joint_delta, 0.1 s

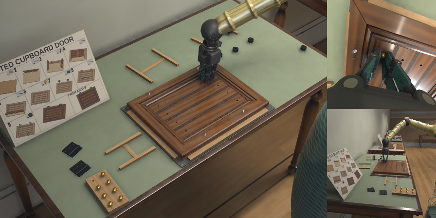R joints 133 63 23 108 -79 -59 -31, 650 -488 45, 0 1 -100, -89 46 0, 15. Torso joints 607. Base. Camera 200 982 1361, 29 -65 -70, -91 -41 1

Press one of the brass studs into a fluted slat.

R500500500500500500500509 B500500500
